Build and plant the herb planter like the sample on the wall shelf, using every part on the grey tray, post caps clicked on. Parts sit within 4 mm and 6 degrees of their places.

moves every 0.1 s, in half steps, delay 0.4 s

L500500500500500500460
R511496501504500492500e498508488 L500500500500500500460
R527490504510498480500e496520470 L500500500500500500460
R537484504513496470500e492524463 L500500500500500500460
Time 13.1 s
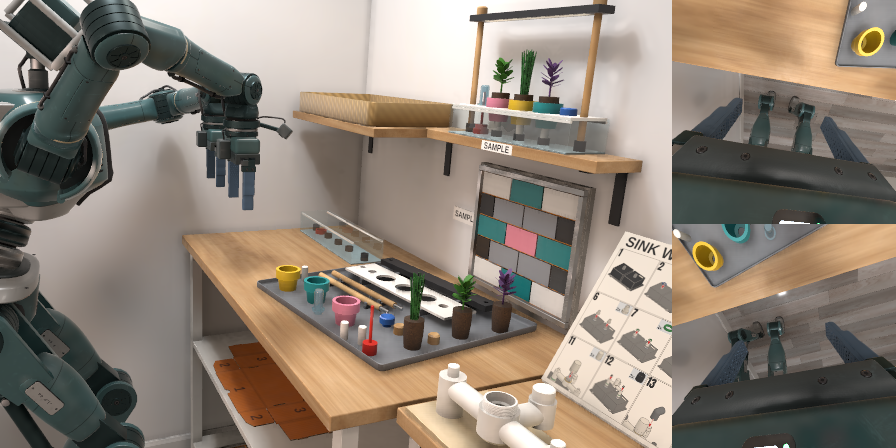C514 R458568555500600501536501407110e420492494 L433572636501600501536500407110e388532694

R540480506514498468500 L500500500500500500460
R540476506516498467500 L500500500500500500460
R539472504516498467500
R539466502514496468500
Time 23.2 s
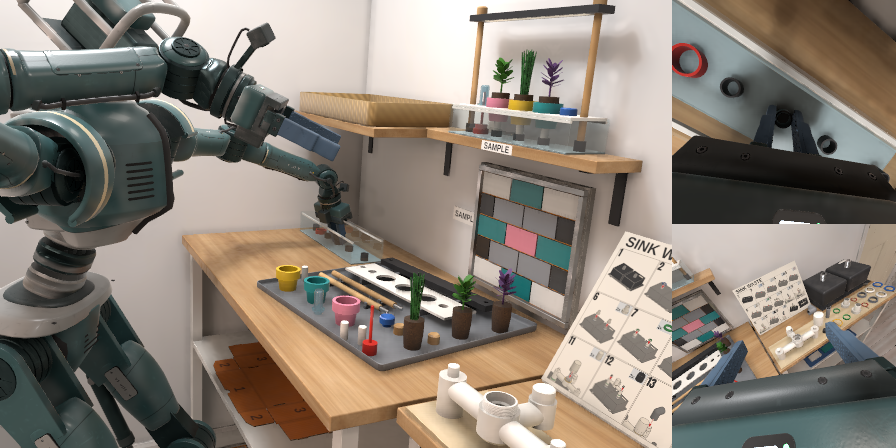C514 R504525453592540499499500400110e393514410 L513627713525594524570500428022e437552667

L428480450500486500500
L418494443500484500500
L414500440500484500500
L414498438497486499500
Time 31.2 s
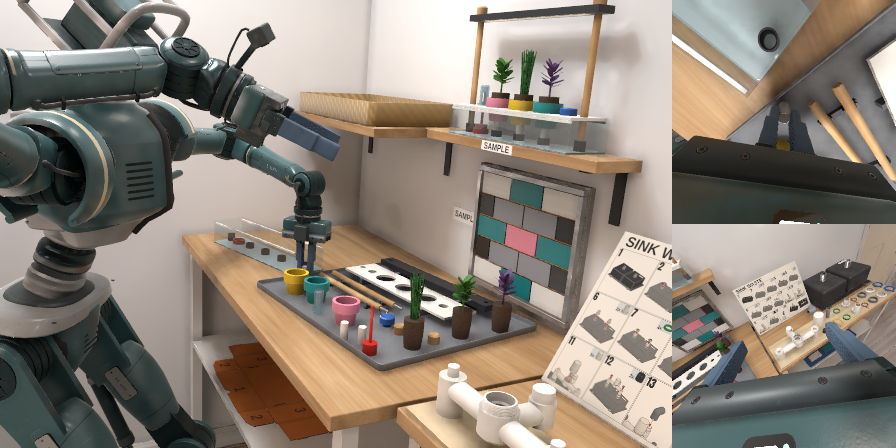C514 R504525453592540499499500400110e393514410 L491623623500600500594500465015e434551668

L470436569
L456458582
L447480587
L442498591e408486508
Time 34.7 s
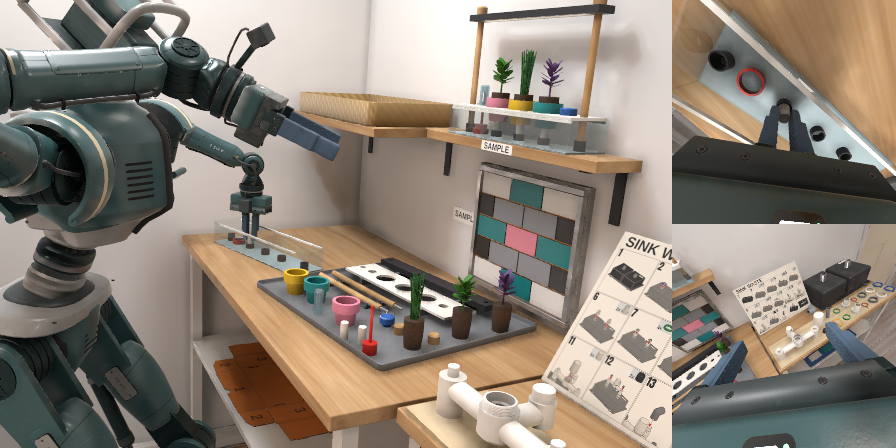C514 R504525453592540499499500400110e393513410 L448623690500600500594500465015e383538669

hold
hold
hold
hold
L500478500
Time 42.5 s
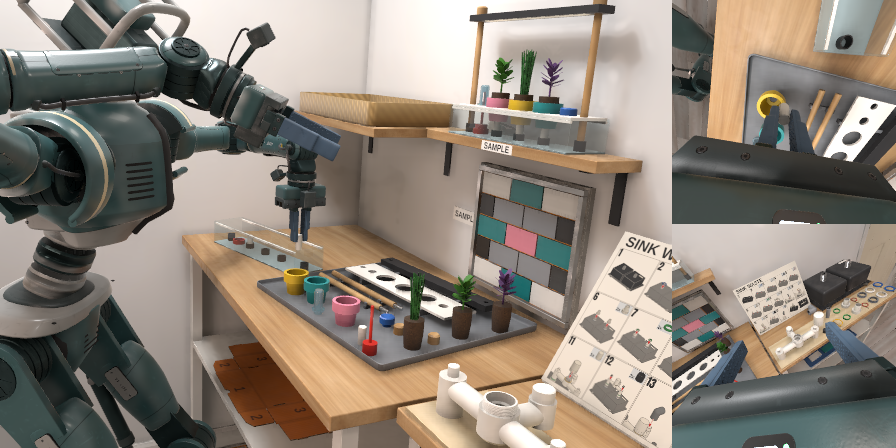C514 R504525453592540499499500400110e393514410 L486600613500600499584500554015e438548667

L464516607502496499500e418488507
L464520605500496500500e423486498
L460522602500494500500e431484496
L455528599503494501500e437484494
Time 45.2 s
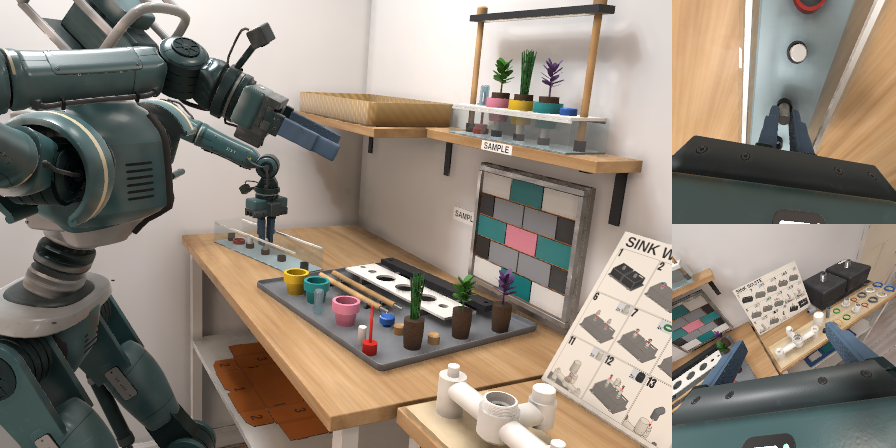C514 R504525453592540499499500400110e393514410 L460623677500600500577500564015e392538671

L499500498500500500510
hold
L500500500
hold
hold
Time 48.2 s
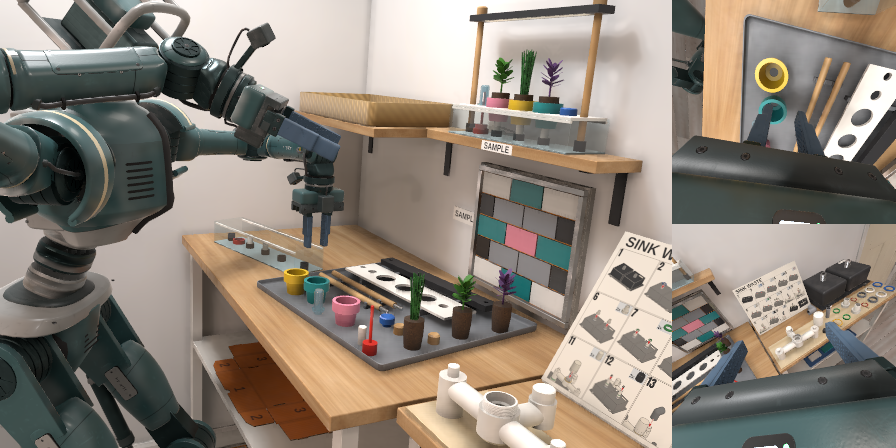C514 R504526453592540499499500400110e393514410 L499600593499600500586500551032e460551652

L538516394500506500500
L539516396499506498500
L540516398497504499500
L541518397497504499500
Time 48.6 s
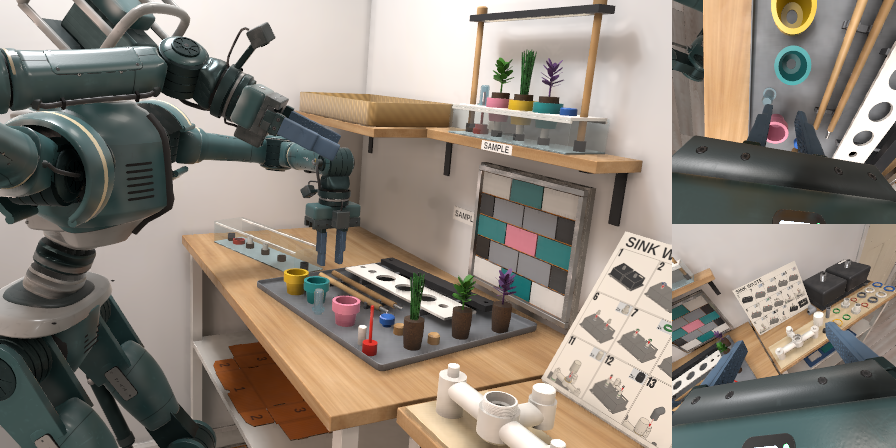C514 R504525453592540499499500400110e393514410 L507603573500600500587500549032e471553639

L539522409499506498500
L531526424499506498500
L523530450
L514528472
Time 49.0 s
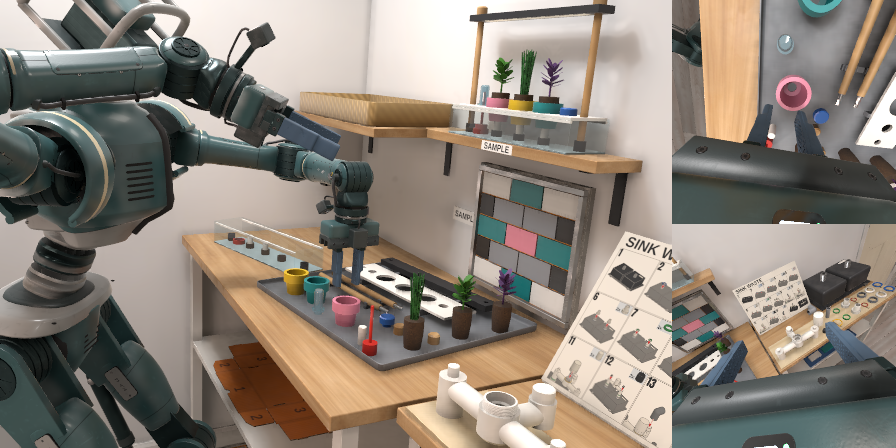C514 R504525453592540499499500400110e393513410 L515607551499600500589501545032e481555617

L507518489
hold
hold
L500500500
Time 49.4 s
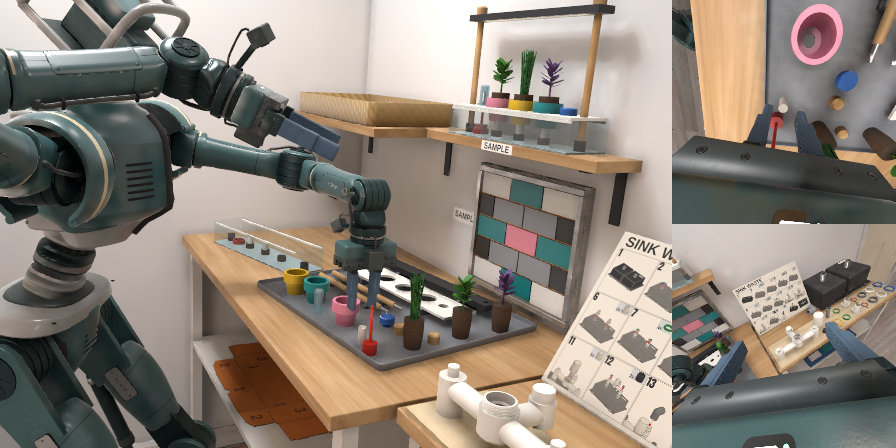C514 R504525453592540499499500400110e393514410 L523613534500600500591500542032e484558597

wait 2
L498520501
L498538501
L498542501
L500534500
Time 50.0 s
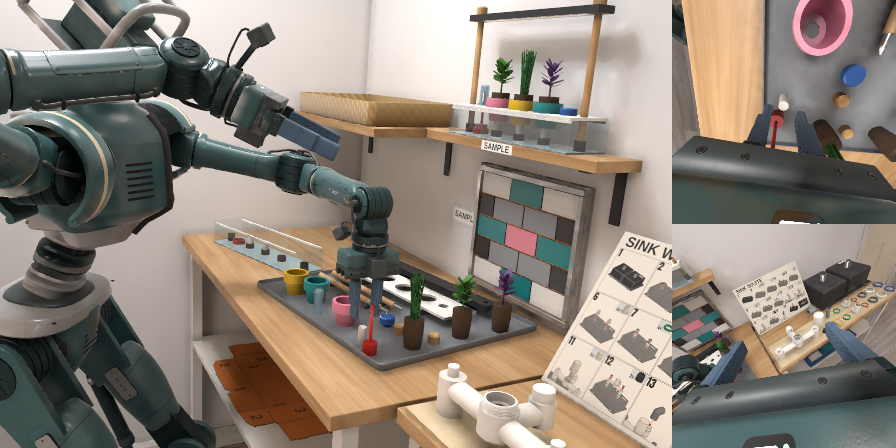C514 R504525453592540499499500400110e393514410 L523614533500600500591500542032e484558597

L500520500
hold
hold
L500500500500500500478
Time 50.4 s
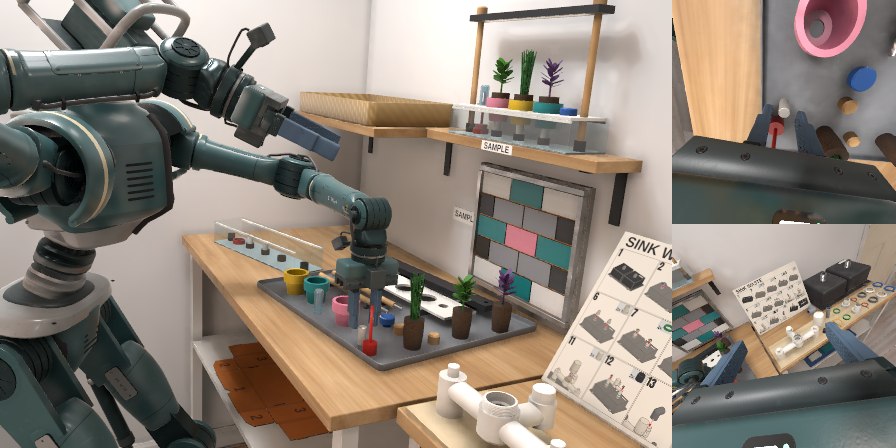C514 R504525453592540499499500400110e393514410 L523620533500600500591500542032e483561597

hold
hold
hold
hold
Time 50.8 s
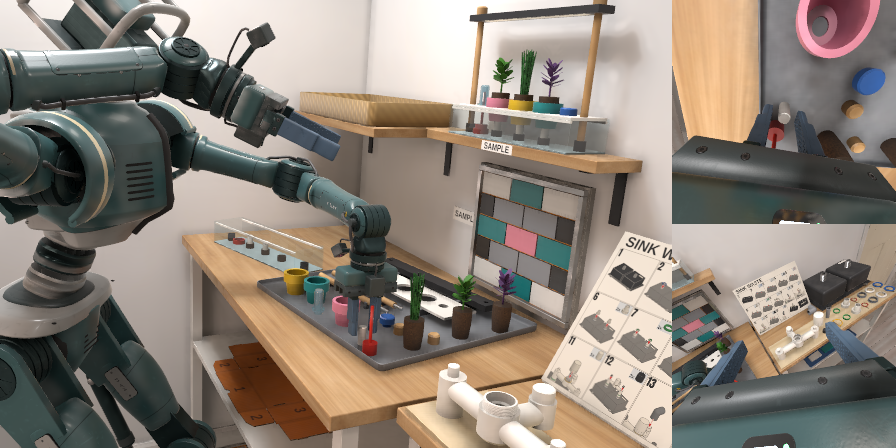C514 R504525453592540499499500400110e393514410 L523623533500600500591500542032e483562597

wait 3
L497480503
L492460509
L479446524
L463446542
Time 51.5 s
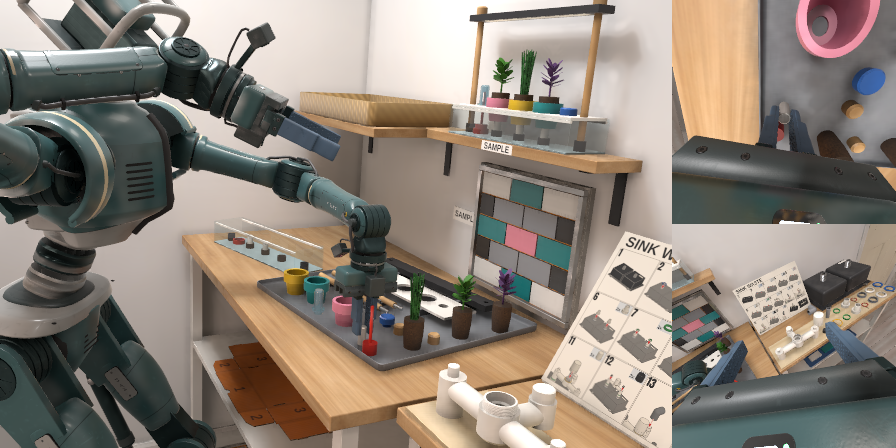C514 R504525453592540499499500400110e393514410 L523623533500600500591500542015e483562597

L456448563
L452450577
L454458589
L458466594
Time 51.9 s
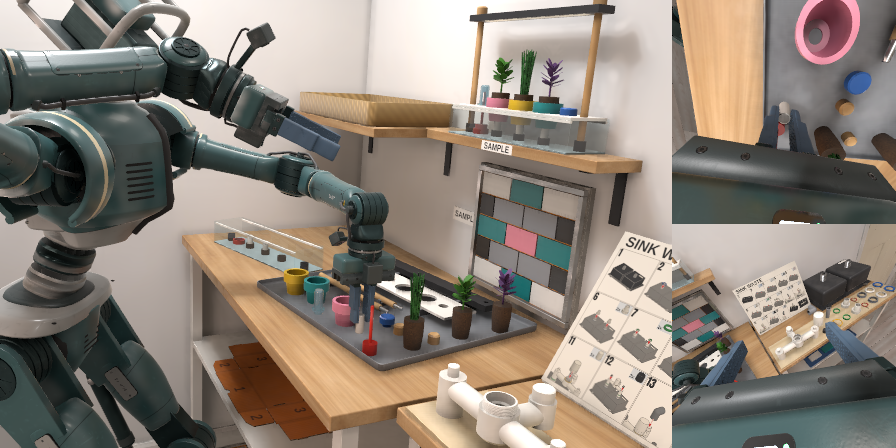C514 R504525453592540499499500400110e393514410 L521616535501600500591500542015e484559601

L464472599
L464478601
L467482602
L469486603
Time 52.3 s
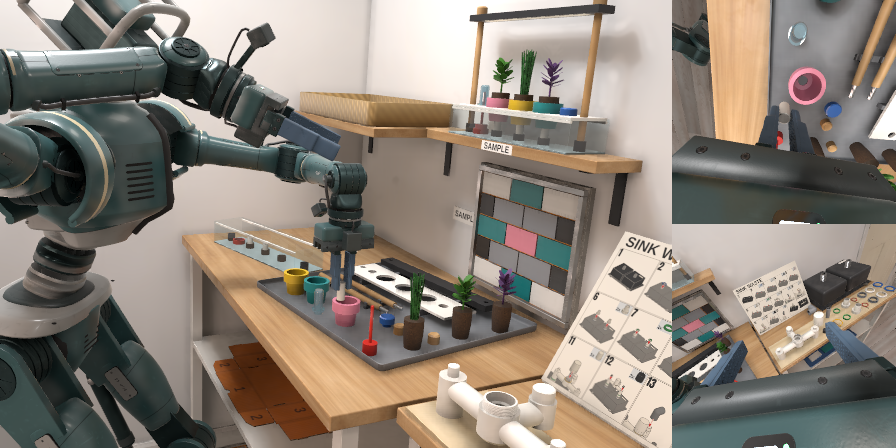C514 R504525453592540499499500400110e393514410 L509605553501600499591500542015e479554625

L472490604
L472494604
L474496604
L476498603
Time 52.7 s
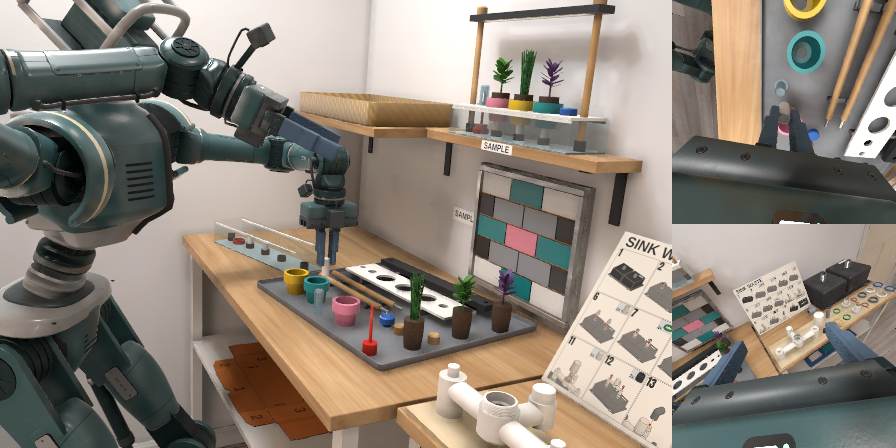C514 R504525453592540499499500400110e393514410 L502600574500600499591500542015e467552644

L474502606
L474504604502502499500
L474508604
L473510602
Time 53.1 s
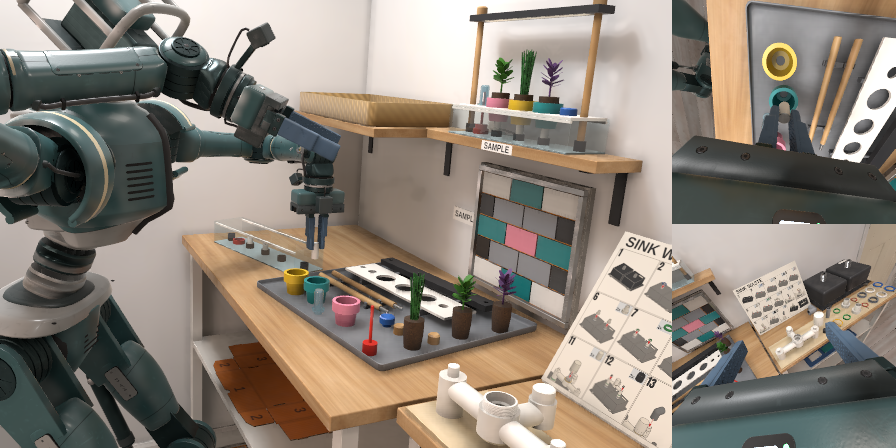C514 R504525453592540499499500400110e393514410 L496599594500600499591500542015e455551656

L473514602
L471516603
L468520599
L465526598
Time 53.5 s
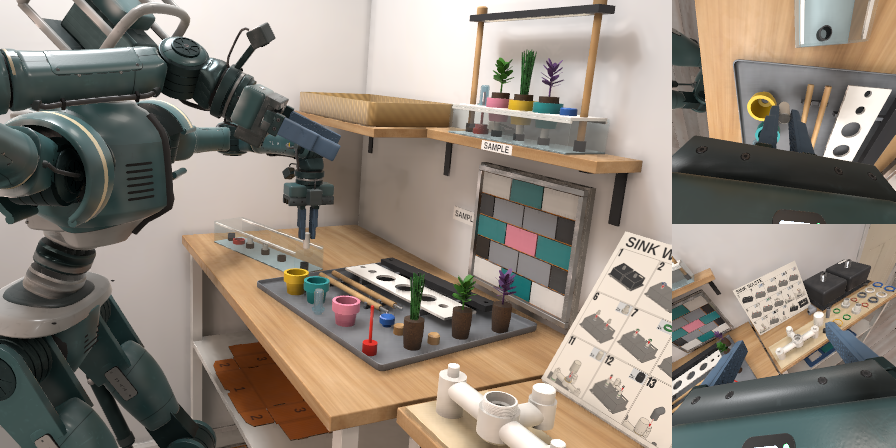C514 R504525453592540499499500400110e393514410 L490600619500600500591500542015e431547669

L464532594
L463536591e440490503
L464540575e451492500
L469542559
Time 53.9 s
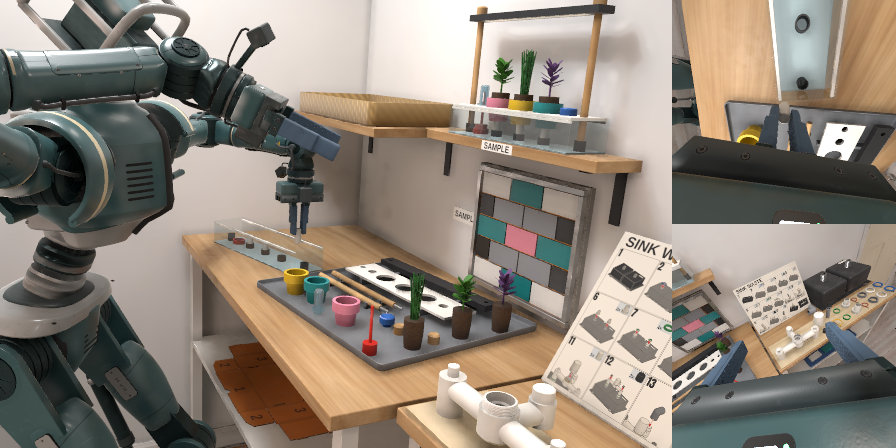C514 R504525453592540499499500400110e393514410 L484603638500600500591500542015e417544672

L477540539
L487532519
L494518508
L499506503
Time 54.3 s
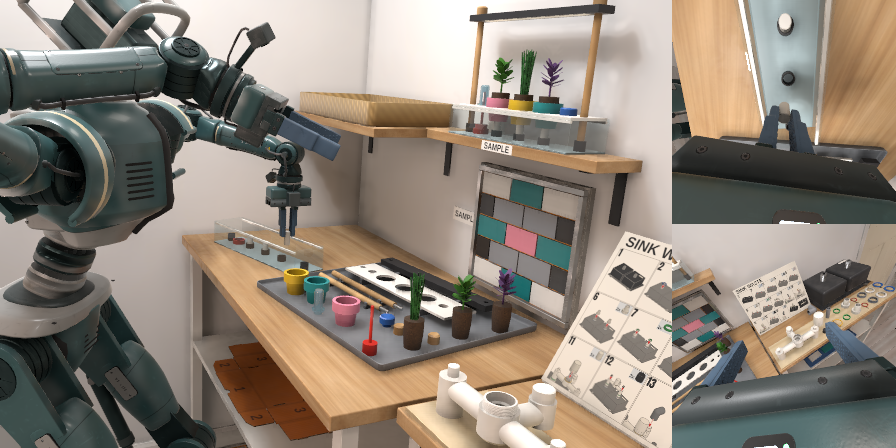C514 R504525453592540499499500400110e393513410 L476611657500600499591500542015e404541673

hold
L501500497
hold
hold
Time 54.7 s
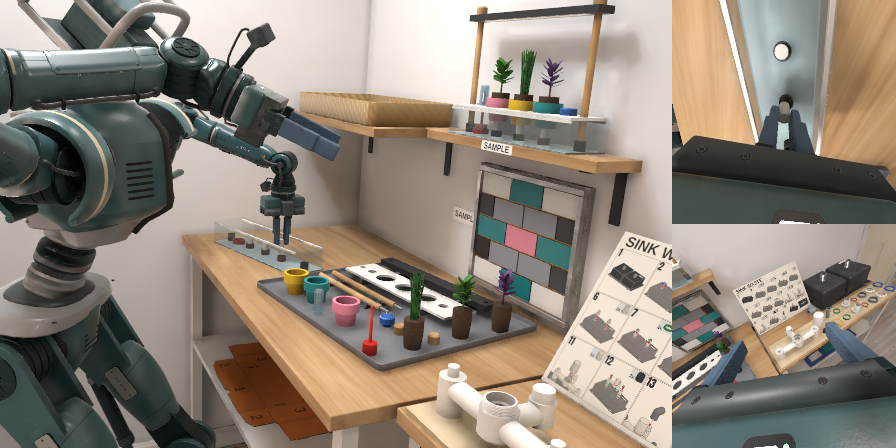C514 R504525453592540499499500400110e393513410 L472617663500600500591500542015e402539673

hold
L502504499
L504510501
L504514501
L502514499
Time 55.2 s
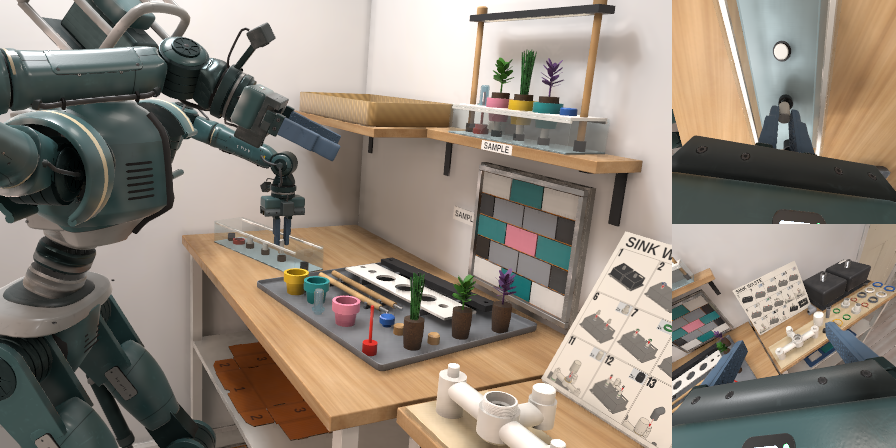C514 R504525453592540499499500400110e393513410 L473618662500600500591500542015e402539673

L500516500
L500518500
L500514500
L500508500
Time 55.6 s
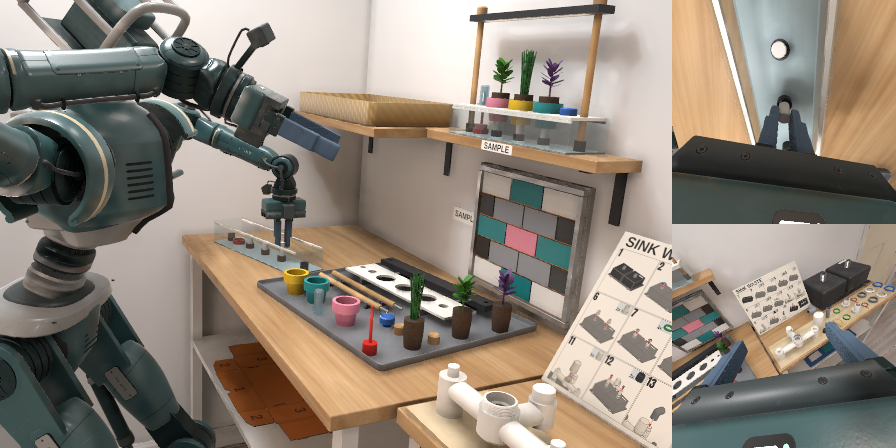C514 R504525453592540499499500400110e393513410 L473620662500600500591500542015e403540673

L500504500
hold
hold
L500500500500498500510
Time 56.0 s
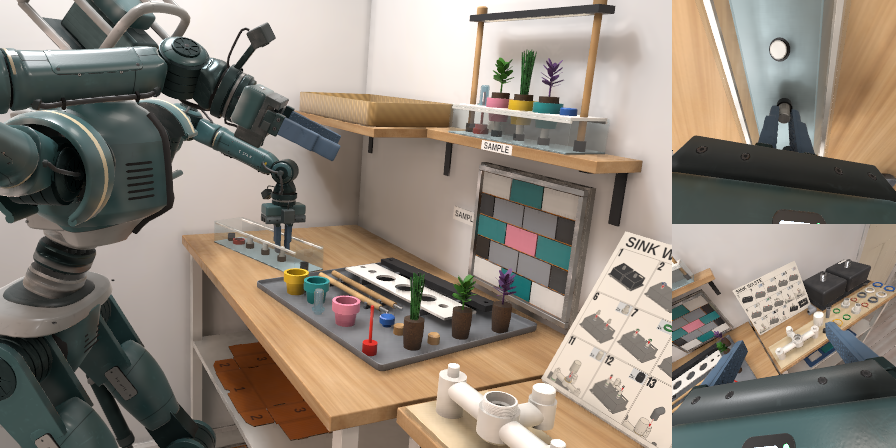C514 R504525453592540499499500400110e393513410 L473623663500600500591500542015e405540673

hold
hold
hold
hold
hold
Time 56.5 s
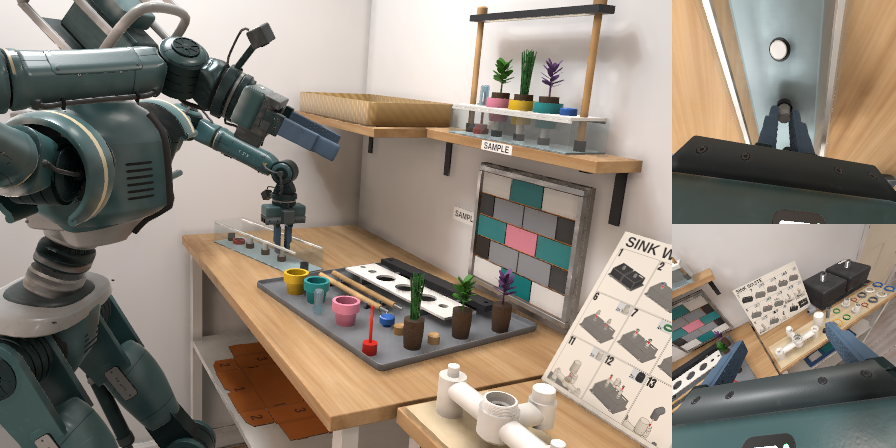C514 R504525453592540499499500400110e393513410 L473623663500600500591500542020e405540673

L500480500
L503458495
L514440478
L524436458500496500500
L535442433500492500500
L541452415500488500500
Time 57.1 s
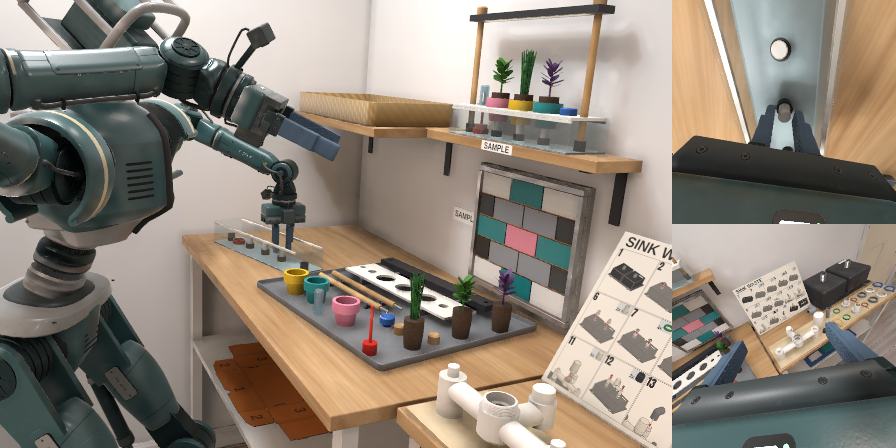C514 R504525453592540499499500400110e393513410 L473620662500600500591500542025e403539673

L544466405500488500500
L543476401498488501500
L541482397498488501500
L541486396500488500500
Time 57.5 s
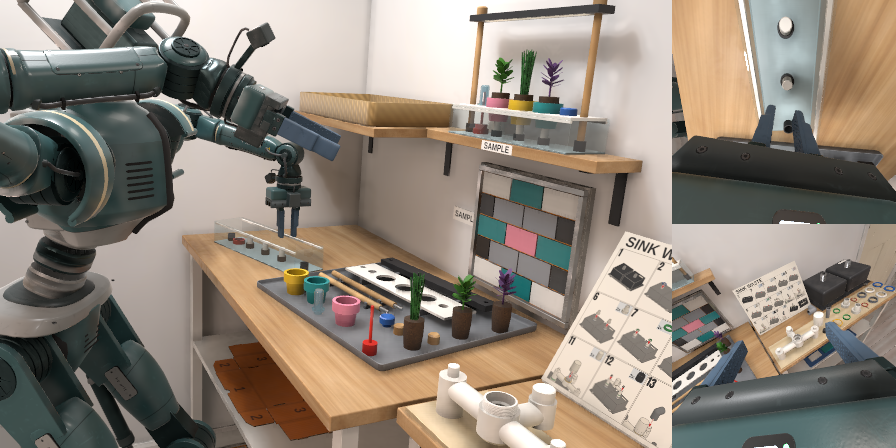C514 R504525453592540499499500400110e393513410 L478609654500600500589500545025e407540673

L539492396500488500500
L537496397500488500500e592514467
L537496397500490500500
L536496395500490500500
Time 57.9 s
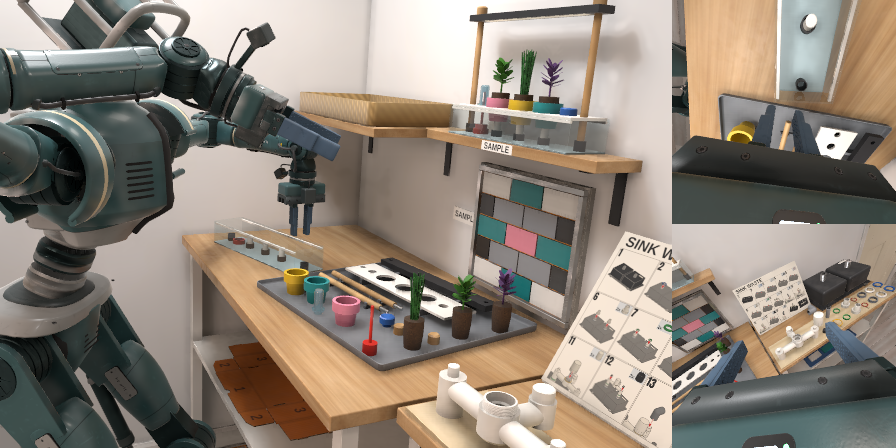C514 R504525453592540499499500400110e393513410 L487603633500600500585500553025e423545671

L536498393498488501500
L536498393497488499500
L534500396500490500500
L533500396500490500500
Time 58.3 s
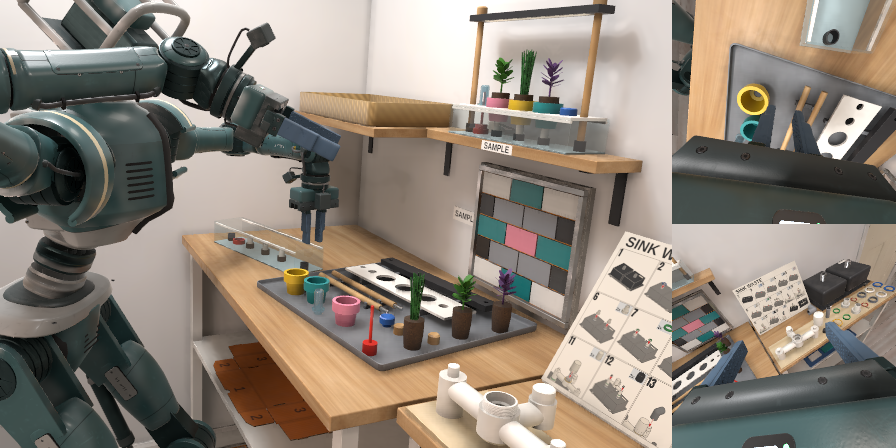C514 R504525453592540499499500400110e393513410 L496601611500600500580500560025e443549664

L534498394500490500500
L534498394499490498500
L534496394499490498500e556494409
L534496394500490500500
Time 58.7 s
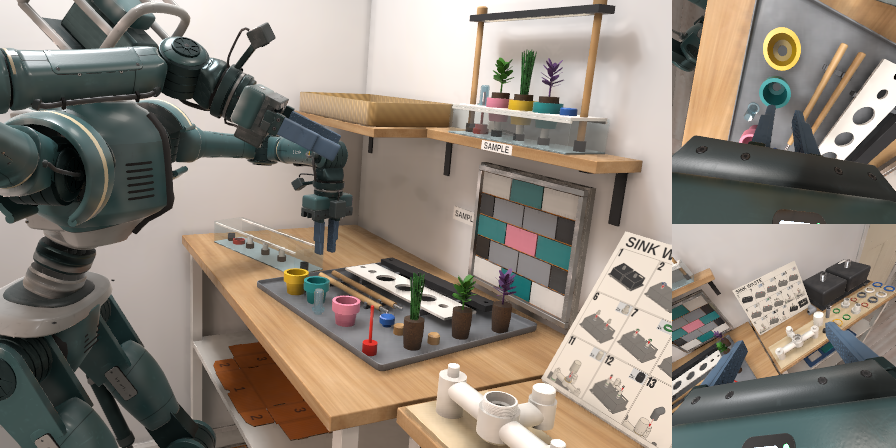C514 R504525453592540499499500400110e393513410 L505601585500600500574500567025e466552646

L534494394500490500500
L534494396498490501500
L534492396497488499500
L535492397499488498500
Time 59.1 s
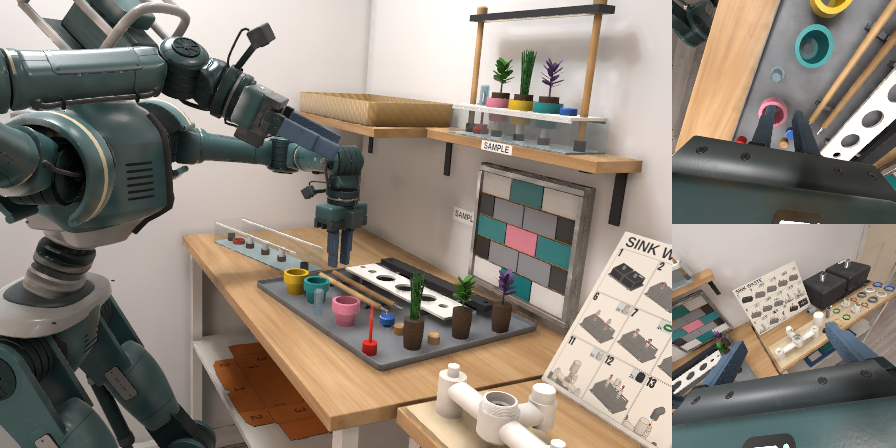C514 R504526453592540499499500400110e393514410 L511600565500600500570500572025e476553631

L534492406500490500500
L530496420500490500500
L523506442
L515514463499496498500
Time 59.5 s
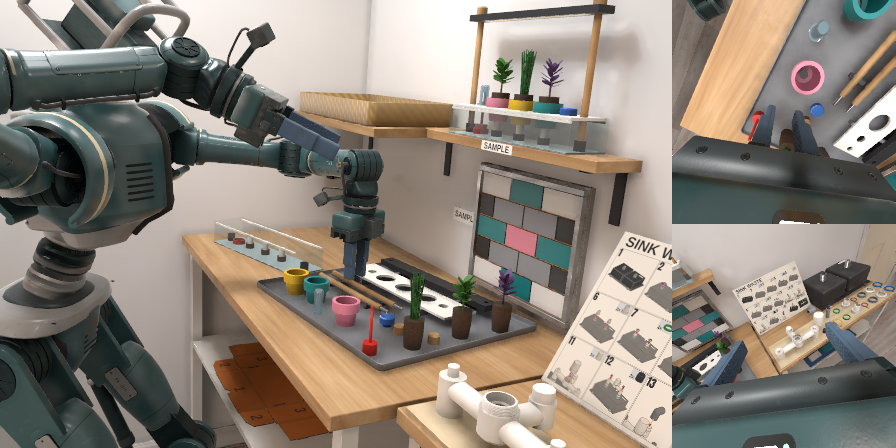C514 R504525453592540499499500400110e393514410 L519599543499600500564500577025e484551608

L509510484
L503504497
L500500500
hold
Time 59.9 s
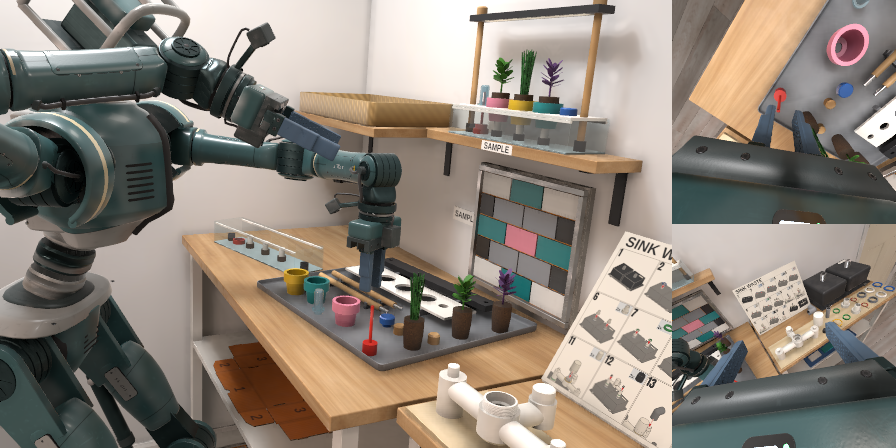C514 R504525453592540499499500400110e393514410 L525599525499600500558500581025e485549586

hold
L502518499
L502538499
L500550500
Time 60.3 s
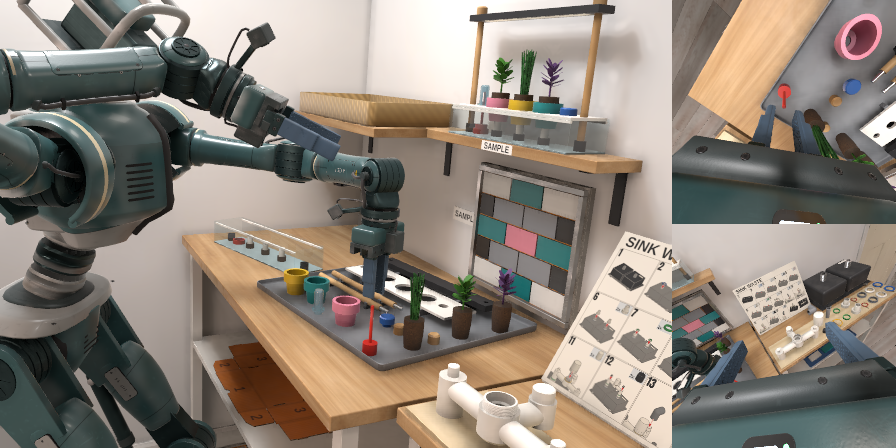C514 R504525453592540499499500400110e393514410 L526600523500600500557500582025e484550585

L500552500
L500542500
L500530500
L500516500
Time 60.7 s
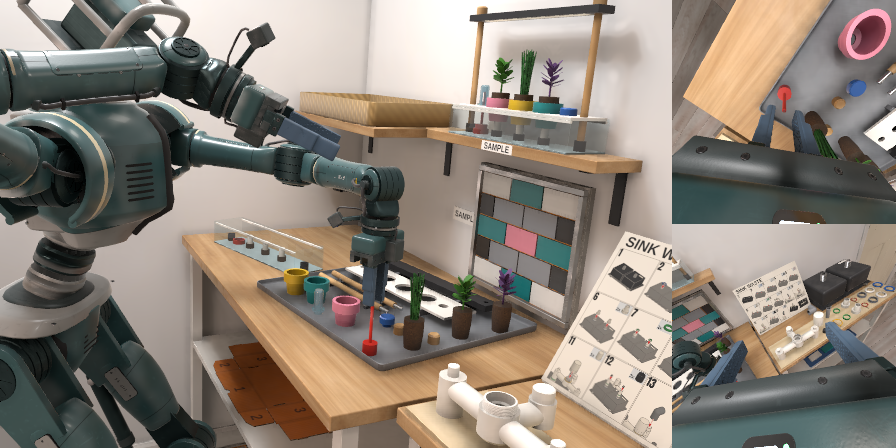C514 R504525453592540499499500400110e393514410 L526605523500600500558500582025e484551585

hold
hold
L500498500500500500475
hold
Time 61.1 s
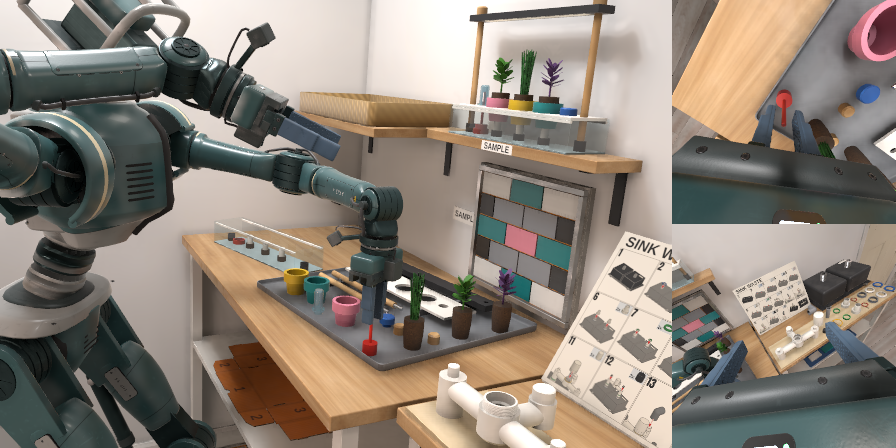C514 R504525453592540499499500400110e393514410 L526613523500600500558500582025e484556585

hold
hold
hold
hold
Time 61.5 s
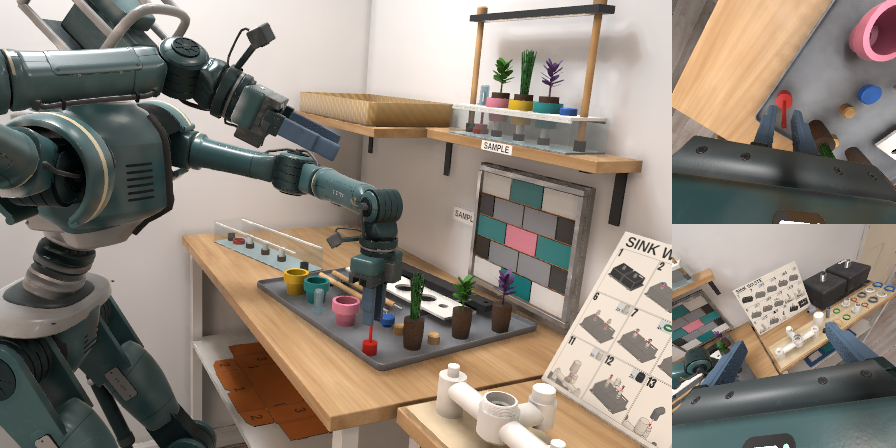C514 R504525453592540499499500400110e393514410 L526613523500600500558500582013e484556585

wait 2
L499482504
L499464511
L494450534
L490448558500498500500
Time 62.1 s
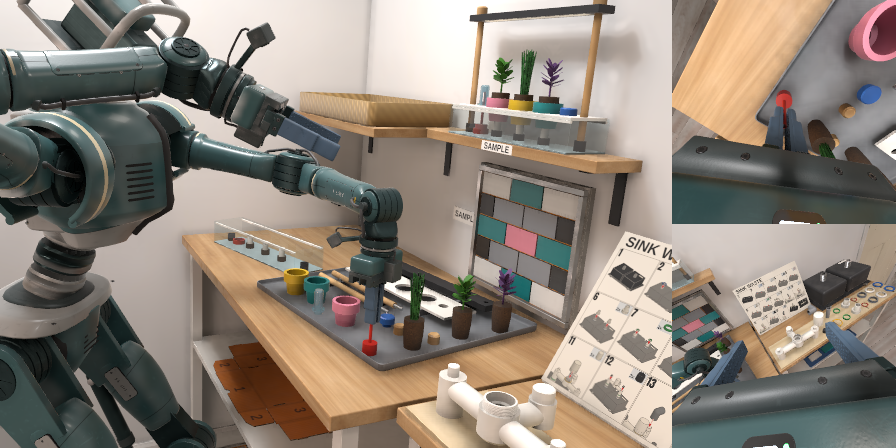C514 R504525453592540499499500400110e393514410 L526613523500600500558500582005e484556585

L482450578500496500500
L475454589500496500500
L471460594501496502500
L467464596501494502500
